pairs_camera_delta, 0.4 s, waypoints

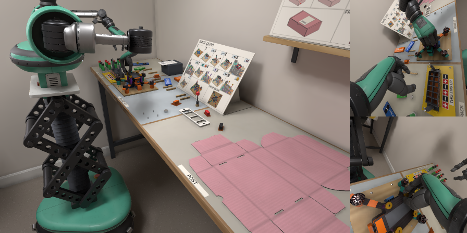R -278 -260 1355, 1 88 48, -90 -20 40, 4, tips 15 34 124, 24 53 126, 6 52 126, -9 40 66, -21 39 60. L -359 -438 1491, 1 88 47, -92 -17 35, 21, tips 15 -22 125, 16 -72 125, 6 -44 75, -10 -40 66, -21 -39 60. Base. Camera 494, -1 -88 -47

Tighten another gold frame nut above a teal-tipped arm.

R: position x=+1 y=+1 z=+1 rotation rx=+0.1 ry=+22.7 rz=+11.9 grip=-4 thumb thumb_x=+3 thumb_y=+29 thumb_z=-12 index index_x=-4 index_y=-14 index_z=-7 middle middle_x=-1 middle_y=-12 middle_z=-8 ring ring_x=+0 ring_y=+0 ring_z=-5 little little_x=+1 little_y=+1 little_z=-5 | L: position x=+0 y=+0 z=-1 rotation rx=+0.2 ry=-0.1 rz=+0.1 grip=+1 thumb thumb_x=+0 thumb_y=+0 thumb_z=+0 index index_x=+0 index_y=+0 index_z=+0 middle middle_x=+0 middle_y=+0 middle_z=+1 ring ring_x=+0 ring_y=+0 ring_z=+0 little little_x=+0 little_y=+0 little_z=+0 | base forward=+0 left=+0 turn_left=+0.0
